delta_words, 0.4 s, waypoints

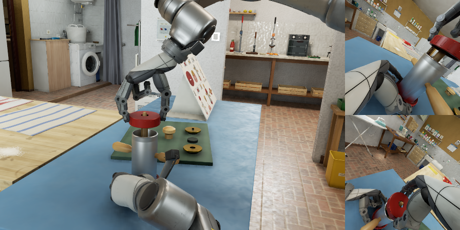R -57 197 678, 0 100 0, -100 0 -7, 63, tips 12 9 134, 26 89 136, 6 88 136, -11 47 60. L -60 355 660, 22 39 90, 97 -4 -22, 45, tips 12 -8 134, 16 -90 136, 7 -48 67, -11 -47 60. Base. Camera 381, 1 27 96, 100 -4 0

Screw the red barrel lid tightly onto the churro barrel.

R down 3 tipaway 0 close 14t501531495i499485498m500484496r500500500 L right 0 tipaway 0 close 15t501477498i501522497m500500500r500501500 B500500500
